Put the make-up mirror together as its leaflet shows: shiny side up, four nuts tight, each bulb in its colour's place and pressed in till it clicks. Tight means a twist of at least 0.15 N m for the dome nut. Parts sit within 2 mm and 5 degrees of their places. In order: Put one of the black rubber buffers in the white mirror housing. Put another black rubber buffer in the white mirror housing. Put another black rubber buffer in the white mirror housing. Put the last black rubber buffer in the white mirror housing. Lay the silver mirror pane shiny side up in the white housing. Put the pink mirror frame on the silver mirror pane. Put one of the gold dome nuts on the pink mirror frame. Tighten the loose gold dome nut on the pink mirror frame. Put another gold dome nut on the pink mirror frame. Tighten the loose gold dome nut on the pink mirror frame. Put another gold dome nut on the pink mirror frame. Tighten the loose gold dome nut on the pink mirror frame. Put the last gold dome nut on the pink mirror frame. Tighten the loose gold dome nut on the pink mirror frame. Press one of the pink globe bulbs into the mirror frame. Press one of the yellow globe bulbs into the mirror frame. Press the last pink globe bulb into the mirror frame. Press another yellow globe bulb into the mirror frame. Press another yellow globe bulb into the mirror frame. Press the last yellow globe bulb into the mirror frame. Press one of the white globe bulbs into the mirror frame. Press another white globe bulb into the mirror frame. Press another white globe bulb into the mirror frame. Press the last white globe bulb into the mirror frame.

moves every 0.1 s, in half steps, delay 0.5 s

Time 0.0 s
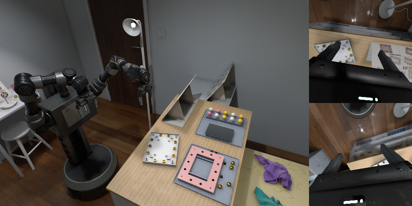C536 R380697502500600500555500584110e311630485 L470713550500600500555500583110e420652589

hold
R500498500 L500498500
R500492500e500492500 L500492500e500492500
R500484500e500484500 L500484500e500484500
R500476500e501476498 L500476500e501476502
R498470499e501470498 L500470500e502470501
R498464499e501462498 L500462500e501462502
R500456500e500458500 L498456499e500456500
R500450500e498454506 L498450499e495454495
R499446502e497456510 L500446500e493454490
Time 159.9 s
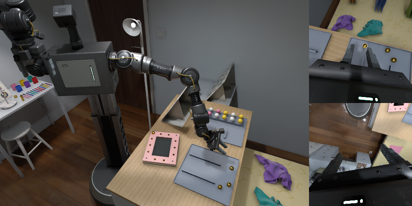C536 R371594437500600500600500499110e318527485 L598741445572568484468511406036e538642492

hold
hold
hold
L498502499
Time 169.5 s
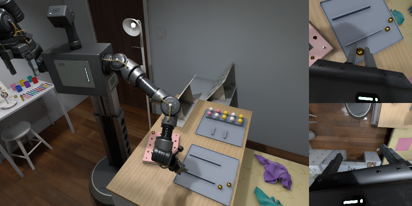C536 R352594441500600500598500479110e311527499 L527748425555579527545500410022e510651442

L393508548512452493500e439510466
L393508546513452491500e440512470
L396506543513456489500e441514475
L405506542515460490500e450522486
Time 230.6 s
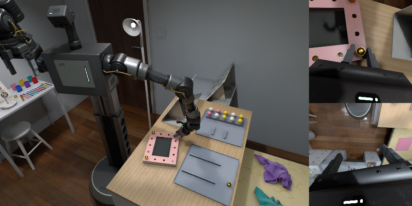C536 R352594441500600500598500479110e311527498 L522767512443576530546499589033e532651488

hold
L499502502500522500500
L499502502500544500500
L499502502500556500500
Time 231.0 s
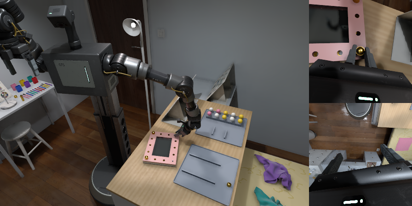C536 R352594441500600500598500479110e311527498 L522767512442577528542500591023e533650490

L499502502500556500500
L501500502500556500500e491500458
L501500502499556502500
L501500502499556502500
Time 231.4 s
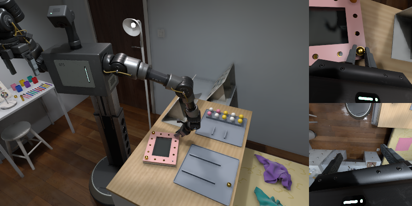C536 R352594441500600500598500479110e311527499 L522767513447577536556500583022e532650486

L501500502499554502500
L501500502499556502500
L502500501499554502500
L502500501499554502500
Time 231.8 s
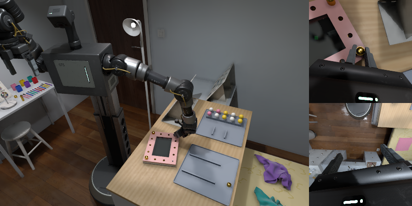C536 R352594441500600500598500479110e311527499 L522767513463577553581499559022e531650480

L502500501499556502500
L502500501499556502500
L502500501499554502500e487512480
L502500501499554502500
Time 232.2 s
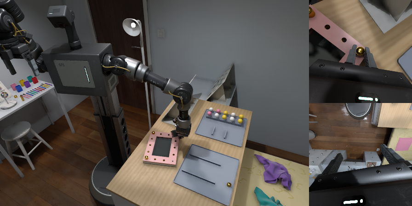C536 R352594441500600500598500479110e311527499 L523767513489576563598499518022e528651473

L500500500500556500500
L501500498502556501500
L501500498501556502500
L501502498501556502500
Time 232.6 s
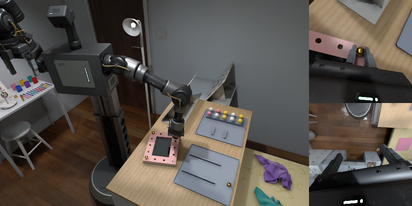C536 R352594441500600500598500479110e311527499 L524767513514577562598499478022e526653470

L501502498500556500500
L501502498500554500500
L501502498502554501500
L499502498501554502500e478530496
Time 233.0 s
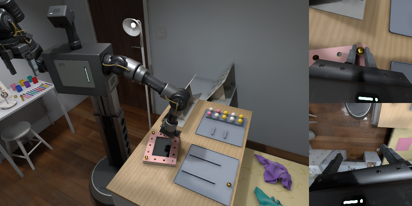C536 R352594441500600500598500479110e311527499 L525767513538577552581499442022e523657468

L499502498501556502500
L499502498502556501500
L499502498502556501500e491526518
L499502498502556501500
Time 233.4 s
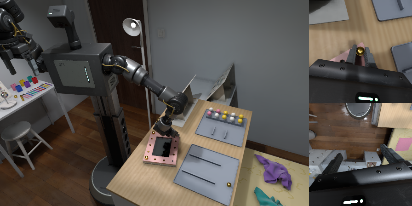C536 R352594441500600500598500479110e311527499 L525767512553577536557499418022e521662467

L498502499502554501500
L498502499502554501500
L498500499502552501500e430562474
L498500499502544501500e421574494
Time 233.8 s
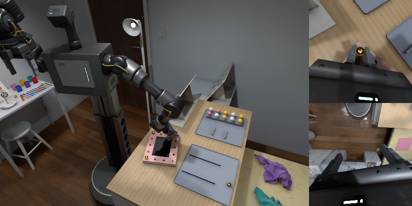C536 R352594441500600500598500479110e311527498 L525767512564577509515499401022e516669468

L498500499502534501500e437564515
L498502499502530501500
L496502499500532500500
L496502499500540500500
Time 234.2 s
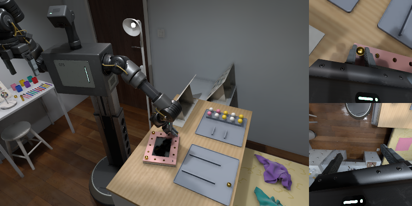C536 R352594441500600500598500479110e311527499 L525767511562576484476499403022e507678465

L496502499502550501500
L496502499502556501500
L496502499500550500500
L496502501500530500500
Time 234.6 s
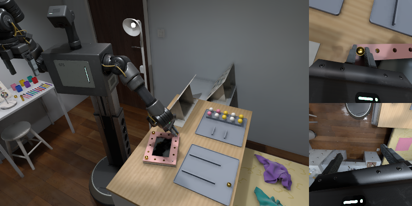C536 R352594441500600500598500479110e311527499 L525767511558577472456500410022e499686467

L498502501502512501515
L498502501502502501510
hold
hold
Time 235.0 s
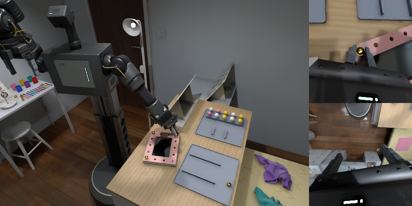C536 R352594441500600500598500479110e311527499 L525767510543576452425499434022e498692478

hold
hold
hold
hold
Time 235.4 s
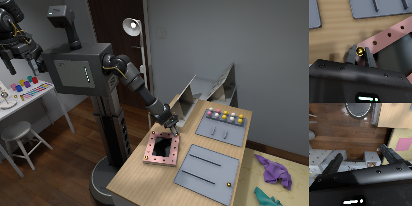C536 R352594441500600500598500479110e311527499 L525767510540577450422500437022e498692480

L502498501500466500500
L506498502500436500500
L504500501500432500500
L502500501501440498500
L501498502501446498500e517458440
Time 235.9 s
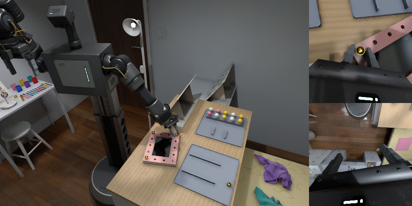C536 R352594441500600500598500479110e311527499 L525767510540577450422500437032e498692480

L503498505500440500500e543436446
L500500508502426501500e571418470
L496502507501416502500e588412506
L496500505501416502500e584418528
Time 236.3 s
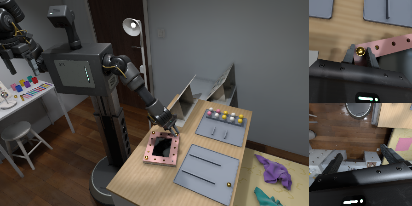C536 R352594441500600500598500479110e311527499 L525767510556577469452499413032e498689469

L499500502499416502500
L499500502500416500500
L498498501500416500500
L497498503500414500500
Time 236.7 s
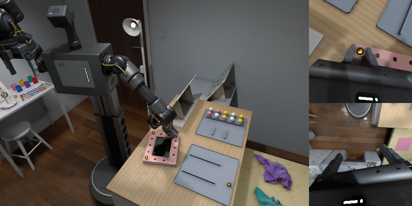C536 R352594441500600500598500479110e311527499 L526767511565576493490500401032e506678463

L497498503500414500500
L497500503499416502500
L497500503499416502500
L497498503500414500500
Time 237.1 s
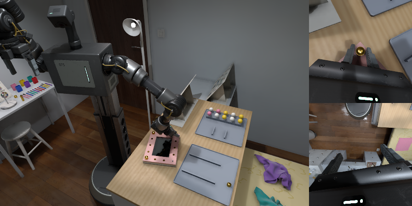C536 R352594441500600500598500479110e311527498 L525768512554577535554499416032e520662467

L496498501502416501500
L496500501500416500500
L498500499500416500500
L498498499500416500500
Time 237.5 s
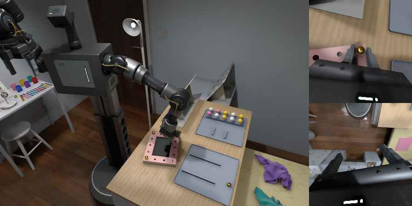C536 R352594441500600500598500479110e311527498 L524767513524577559593500462032e526654470

L496500499499416502500
L498500499500416500500
L498500499498414499500
L498500499498416499500
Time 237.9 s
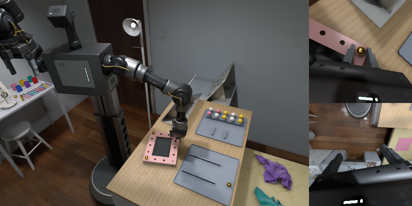C536 R352594441500600500598500479110e311527498 L523768513486577563597499522032e529651475

L500498500500440500500
L499498502500472500480
hold
L500500500
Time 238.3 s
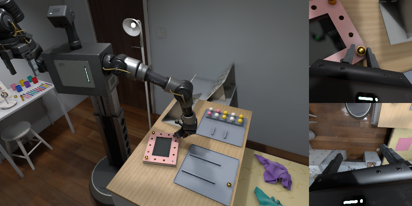C536 R352594441500600500598500479110e311527498 L522768512453576544567499574032e531651485

hold
hold
L500500500
hold
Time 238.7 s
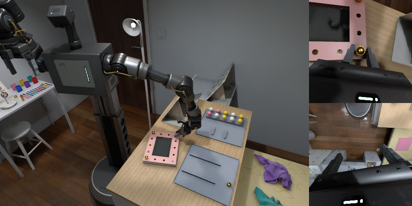C536 R352594441500600500598500479110e311527499 L522767512441577525538499592032e533651492

hold
L500500500500522500500e496498470
L501500502500544500500
L501500502500554500500
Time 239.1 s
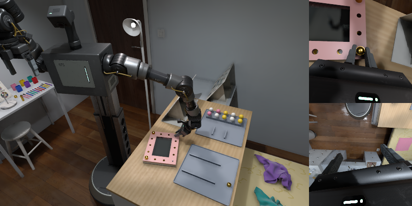C536 R352594441500600500598500479110e311527498 L522767512441577525538499593024e533651492

L501500502500556500500
L501500502500554500500
L503500503500554500500
L503500503499554502500
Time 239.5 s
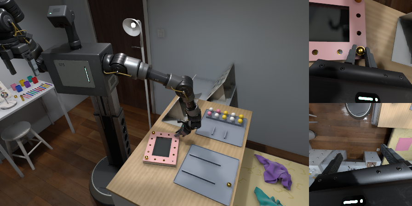C536 R352594441500600500598500479110e311527498 L522767512444577531547499588024e532651487

L503500503499556502500
L504500501500556500500
L504500501500556500500
L504500501499556502500
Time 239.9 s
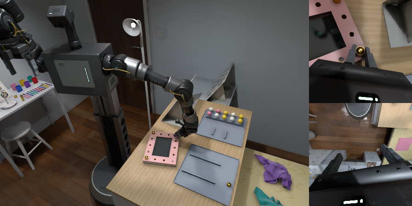C536 R352594441500600500598500479110e311527498 L523767513460577550578499563024e530651479

L504500501499554502500
L504500501500554500500
L504500501500554500500e489510480
L504500501499554502500
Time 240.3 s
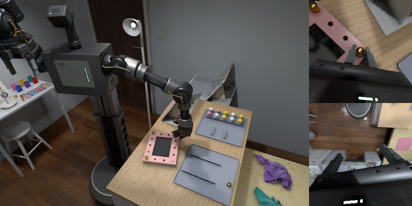C536 R352594441500600500598500479110e311527498 L523767513483577562596499527024e528651474

L502500499500554500500
L502500499500554500500
L502500499500554500500
L502500501500554500500
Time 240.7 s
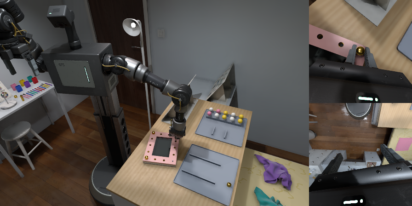C536 R352594441500600500598500479110e311527499 L524767513509577564599499487024e526653470

L502500501502554501500
L502500501502554501500
L500500500502554501500e479528492
L500500500502554501500
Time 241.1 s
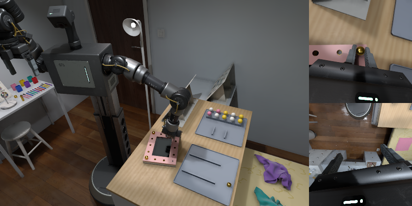C536 R352594441500600500598500479110e311527499 L525767513533577555586499450024e524657468

L500500500502552501500
L500500500502554501500
L500500500500554500500
L498500499502554501500e490522512
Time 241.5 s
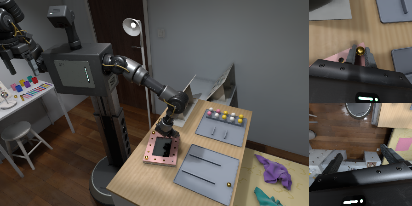C536 R352594441500600500598500479110e311527499 L525767512550577541564499423024e521661467

L498502499502552501500
L498502501502554501500
L499500502502552501500e440552470
L499500502502542499500e428566484
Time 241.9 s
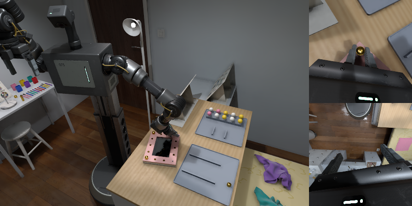C536 R352594441500600500598500479110e311527498 L526767511562577515524499403024e516669468

L500498500501532498500e425574508
L498500499500528500500e439564524
L498500501500530500500
L498500501500540500500
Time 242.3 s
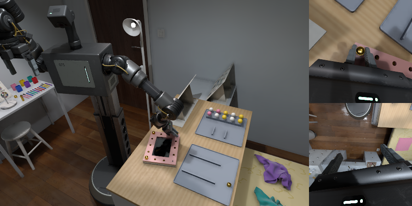C536 R352594441500600500598500479110e311527499 L526767511563577489484499401024e509676465

L496500501502548501500
L496500501502552501500
L496500501500548500500
L495500503500530500500
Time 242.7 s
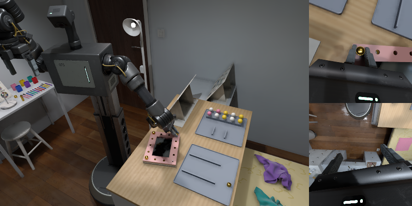C536 R353594441500600500598500479110e311527498 L526767510560577476463500407024e498687466

L497500503502510501514
L497500503502500501509
hold
hold
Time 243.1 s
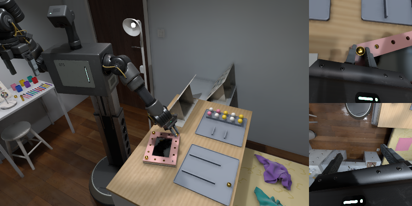C536 R353594441500600500598500479110e311527498 L525767510546577456431500427024e498691477

hold
hold
hold
hold
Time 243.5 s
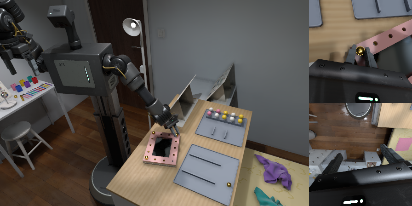C536 R352594441500600500598500479110e311527498 L525768510542577452425500434033e498692479

hold
L504500499498468499500
L506500500498434499500
L502500499500434500500
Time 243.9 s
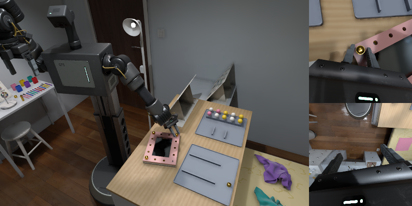C536 R352594441500600500598500479110e311527498 L525767510542577452425500434033e498692479

L499498498500464500500
L498498499501488498500
hold
L501500502500500500500
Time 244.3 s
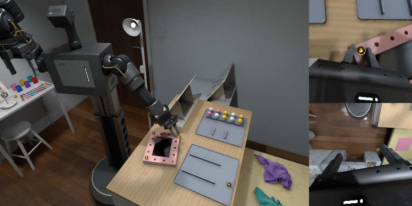C536 R352594441500600500598500479110e311527498 L526767510549577458436499424033e498691477

hold
L499500498
hold
hold
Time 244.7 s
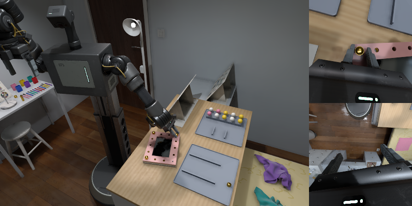C536 R352594441500600500598500479110e311527498 L525767510558576471456500410033e498689470

L501500502501488498479
L501500504499476496500e520482489
L499498502497470495500
L500498500497472495500e539468501
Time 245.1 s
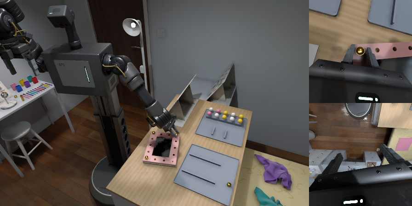C536 R352594441500600500598500479110e311527498 L526767510557576471455500411033e497689469

L501498502499472496500e543464508
L501498502500470494500
L501498502498470493500
L502498501497474495500
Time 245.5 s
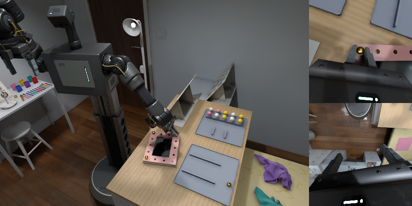C536 R352594441500600500598500479110e311527499 L526767510563575479468500405023e500686468

L500500500498482508500
L498502501501492519500e511452441
L499502504502496523500e521444450
L496502505502496521500e543438487
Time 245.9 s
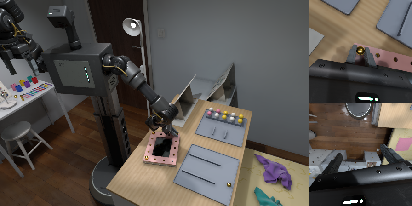C536 R352594441500600500598500479110e311527499 L526767511569572493489501401023e508680470

L496502505502494521500e565432529
L495500503501496525500e565434543
L496500501500496529500e550444537
L493500502499496531500e537454531
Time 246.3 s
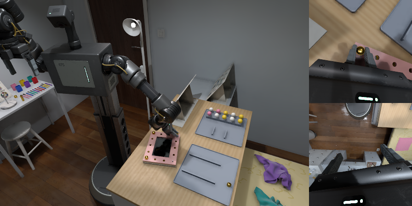C536 R352594441500600500598500479110e311527498 L526768511562579498497500400023e511672462

L491500502499496531500e531458530
L489502501501496532500e530460534
L489502501501496532500e529460531
L492502500499496533500e523464527
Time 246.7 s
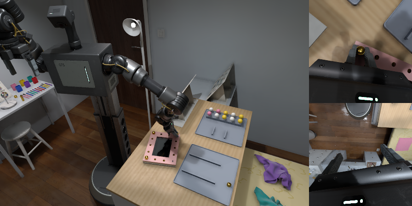C536 R353594441500600500598500479110e311527499 L525768511547588500500500400023e523659469

L492502500499496533500e518470526
L494504500499496533500e514476523
L494504500499496533500
L496502501499496525500e508490517
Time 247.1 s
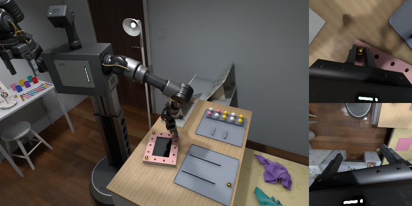C536 R352594441500600500598500479110e311527498 L525768511528596501503500400023e529651475

hold
hold
hold
L498502499499506502500
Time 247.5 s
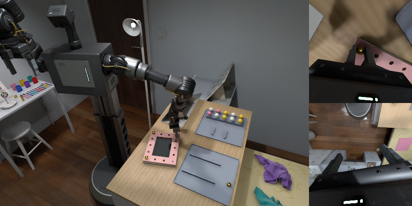C536 R352594441500600500598500479110e311527498 L524769511505600500505500400023e532645480

L498502499499540502500e504496514
L498502499500578500500e507492521
L498502499500598500500
L498502499500602500500
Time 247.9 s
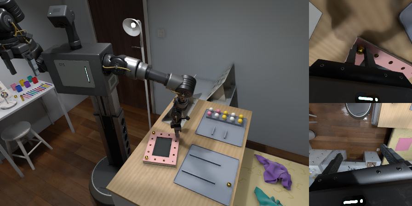C536 R352594441500600500598500479110e311527498 L524769511501600500506500400022e533644481

L498502501500602500500
L498502501500602500500e501500504
L498502501500604500500
L498502501500602500500
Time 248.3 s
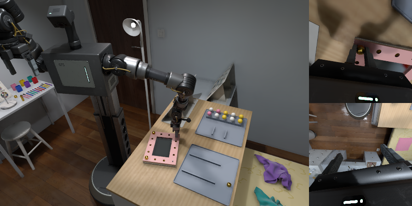C536 R352594441500600500598500479110e311527498 L524769511500600500461500408022e534643483

L498502501500602500500
L498502501500602500500
L498502501500602500500
L499502502500602500500
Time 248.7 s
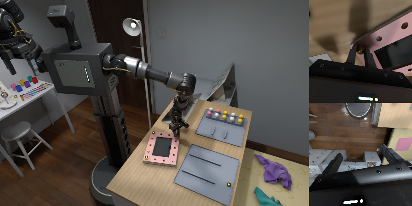C536 R352594441500600500598500479110e311527498 L524769511500600500409500458022e534643484

L499502502500602500500
L500502500500604500500e501500504
L500502500500602500500
L500502500500596500500
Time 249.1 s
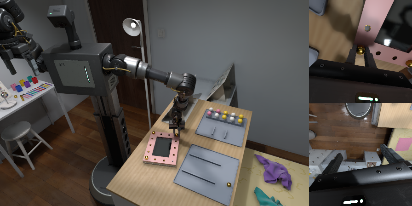C536 R352594441500600500598500479110e311527498 L524769511500600500402500521022e534643483

L500500500500562500500
L500500500500524500514
L500500500500504500511
hold
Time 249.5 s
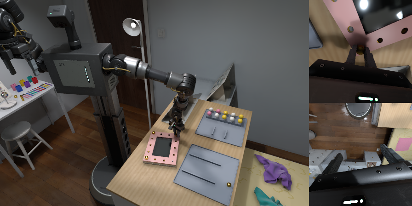C536 R352594441500600500598500479110e311527498 L524769511500600500449500586022e534643484

hold
hold
hold
hold
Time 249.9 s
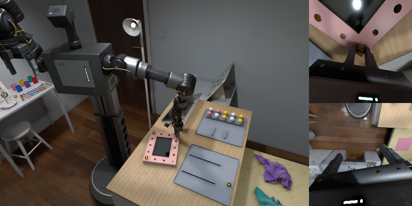C536 R352594441500600500598500479110e311527498 L524769511500600500475500597033e534643483

L500500500500492500500
L500500500500456500500
L499500502501416498500
L499500502501394498500
L498500499500392500500
L500500500500392500500
